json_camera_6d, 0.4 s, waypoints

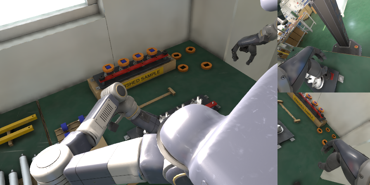R 468 -147 1002, 8 74 67, -70 -44 56, 40, tips 14 19 124, 23 74 126, 7 74 126, -10 40 66, -21 39 60. L 42 183 831, 9 73 67, -96 -12 26, 24, tips 12 -32 122, 24 -71 125, 6 -71 125, -10 -40 66, -22 -39 59. Base. Camera 760, -8 -73 -68
{"right": {"position": [0.468, -0.147, 1.002], "rotation": [-0.710, 0.511, -0.484, -0.700, -0.438, 0.565], "gripper": 0.040, "thumb": [0.014, 0.019, 0.124], "index": [0.023, 0.074, 0.126], "middle": [0.007, 0.074, 0.126], "ring": [-0.010, 0.040, 0.066], "little": [-0.021, 0.039, 0.060]}, "left": {"position": [0.042, 0.183, 0.831], "rotation": [-0.273, 0.670, -0.690, -0.958, -0.122, 0.261], "gripper": 0.024, "thumb": [0.012, -0.032, 0.122], "index": [0.024, -0.071, 0.125], "middle": [0.006, -0.071, 0.125], "ring": [-0.010, -0.040, 0.066], "little": [-0.022, -0.039, 0.059]}, "base": [0.000, 0.000, 0.000]}

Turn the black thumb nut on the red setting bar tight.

{"right": {"position": [0.466, -0.147, 1.001], "rotation": [-0.710, 0.513, -0.483, -0.700, -0.437, 0.566], "gripper": 0.039, "thumb": [0.014, 0.019, 0.124], "index": [0.023, 0.074, 0.126], "middle": [0.007, 0.075, 0.125], "ring": [-0.010, 0.040, 0.066], "little": [-0.022, 0.040, 0.059]}, "left": {"position": [0.019, 0.177, 0.844], "rotation": [-0.265, 0.669, -0.695, -0.960, -0.119, 0.252], "gripper": 0.037, "thumb": [0.020, -0.019, 0.125], "index": [0.024, -0.070, 0.125], "middle": [0.006, -0.071, 0.125], "ring": [-0.010, -0.040, 0.066], "little": [-0.021, -0.039, 0.059]}, "base": [0.000, 0.000, 0.001]}
